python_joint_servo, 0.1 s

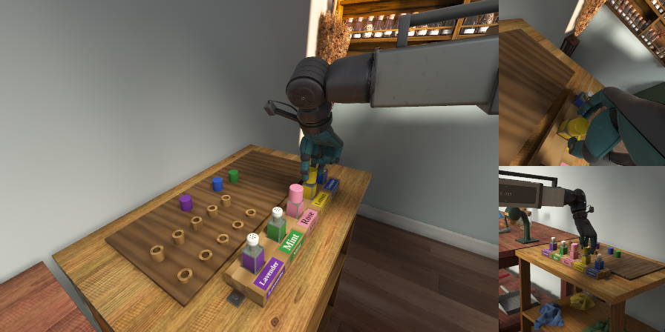R joints -2 83 104 -27 -89 101, 628 -62 96, 0 16 -99, -14 -98 -15, 43, tips 15 18 122, 24 77 123, 6 76 123, -9 31 77, -18 32 68. Torso joints 684. Camera 498 428 367, 47 -75 -46, -85 -52 -2
arm.servo_j([-0.029, 1.446, 0.104, -0.479, -1.558, 1.770])
arm.gripper.move(0.043)
arm.move_thumb(0.015, 0.018, 0.122)
arm.move_index(0.024, 0.077, 0.123)
arm.move_middle(0.006, 0.076, 0.123)
arm.move_ring(-0.009, 0.031, 0.077)
arm.move_little(-0.018, 0.032, 0.068)
torso.move(0.684)

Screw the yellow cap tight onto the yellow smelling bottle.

arm.servo_j([-0.014, 1.437, 0.064, -0.484, -1.307, 1.334])
arm.gripper.move(0.042)
arm.move_index(0.024, 0.076, 0.123)
arm.move_little(-0.018, 0.032, 0.070)
